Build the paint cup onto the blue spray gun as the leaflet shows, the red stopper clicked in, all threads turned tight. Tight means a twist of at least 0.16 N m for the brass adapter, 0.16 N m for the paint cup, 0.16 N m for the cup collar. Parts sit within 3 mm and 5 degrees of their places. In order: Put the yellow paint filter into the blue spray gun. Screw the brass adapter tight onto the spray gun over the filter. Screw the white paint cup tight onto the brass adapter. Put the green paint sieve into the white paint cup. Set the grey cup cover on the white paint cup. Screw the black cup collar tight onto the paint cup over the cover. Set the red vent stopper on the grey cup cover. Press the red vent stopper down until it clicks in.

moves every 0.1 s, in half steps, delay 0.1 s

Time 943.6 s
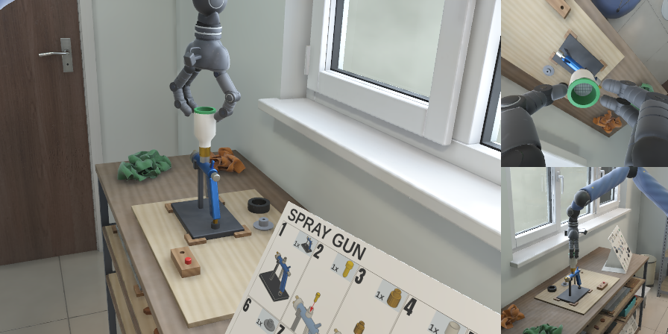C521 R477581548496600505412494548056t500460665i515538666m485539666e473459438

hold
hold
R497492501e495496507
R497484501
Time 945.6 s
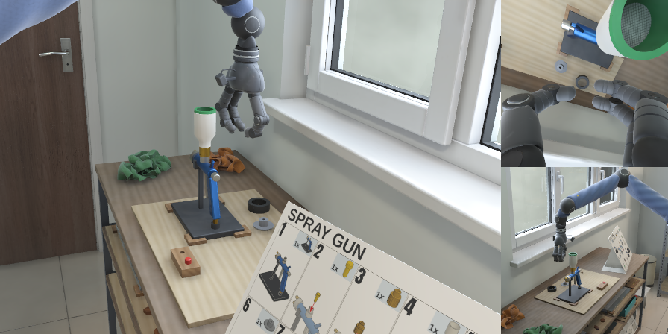C521 R502599554499600503437497578027t500474659i515524660m485524660e483479447

R530588467499506497500e548582484
R530588465498506499500e536568487
R528584466498504499500
R522578468499502497500e530566487
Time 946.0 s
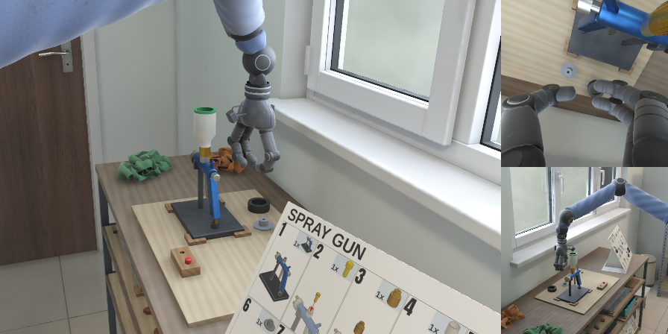C521 R509619546499600501440499580027t500474659i515524660m485524660e492493444

R517570470e534572478
R517564470e527562483
R512552477e517544492
R507540483
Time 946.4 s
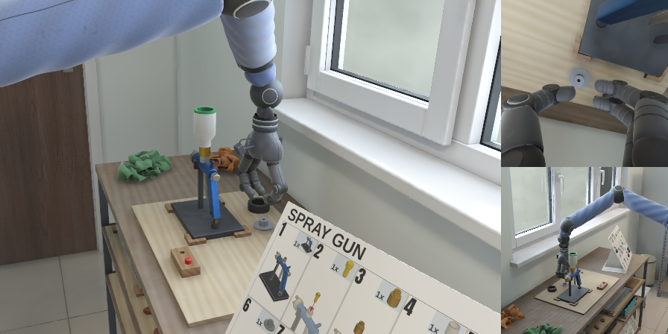C521 R515636539500600501441500581027t500474659i515524660m485524660e497505439

R501524492
R499512497498502499500
hold
hold
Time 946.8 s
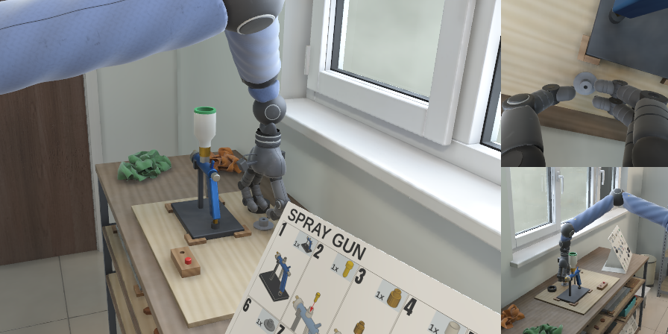C521 R515640538500600500441500581027t500474659i515524660m485524660e498507440

hold
R497502501
R497510501
R497516501
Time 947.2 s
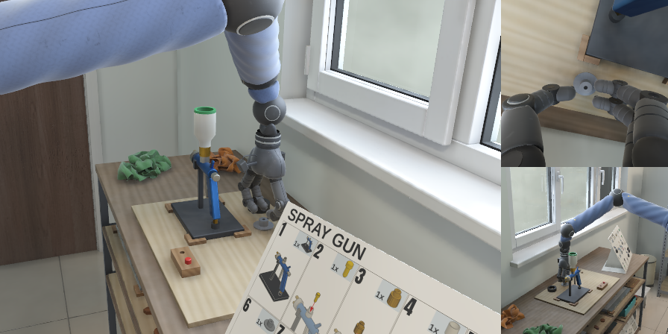C521 R515642538501600500442500581027t500474659i515524660m485524660e498508440

R497520501
R498520499
R498516499501500498500
R498510499
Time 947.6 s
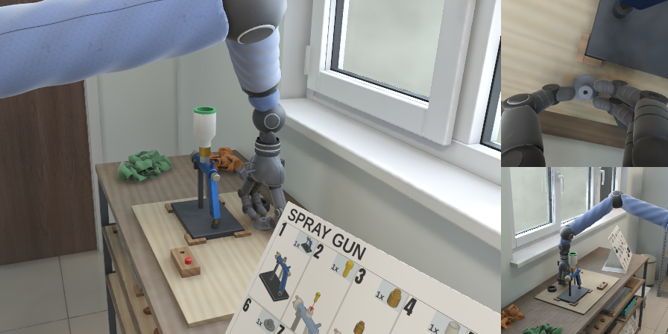C521 R515646538501600500442500581027t500474659i515524660m485524660e498511441

R497504501
R497500501
hold
Rt500503500i500495500m500496500
Rt500504500m500495500
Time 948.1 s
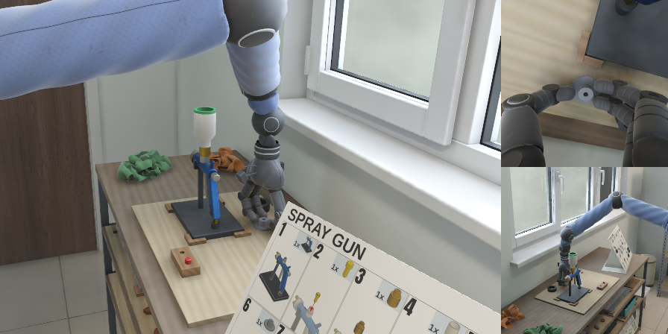C521 R515647538501600500442500581027t500474659i515524660m485524660e499512441

Rt500504500i500495500m500495500
Rt500504500i500495500m500495500
Rt500503500i500495500m500495500
Rt500503500i500495500m500495500
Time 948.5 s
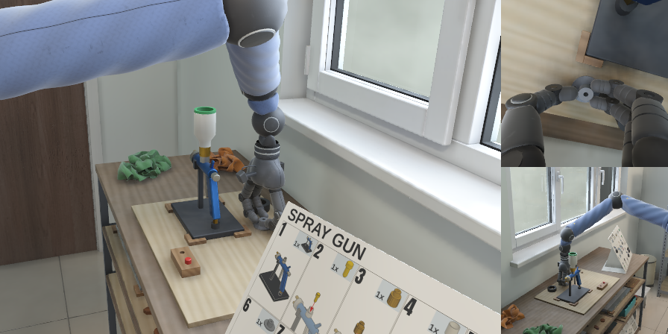C521 R515647538501600500442500581015t500479659i515517660m485518660e499512441

Rt500499500i500494500m500498500
Rt500500499i500499499m500499499
Rt500503498i500498498m500497498
Rt500505497
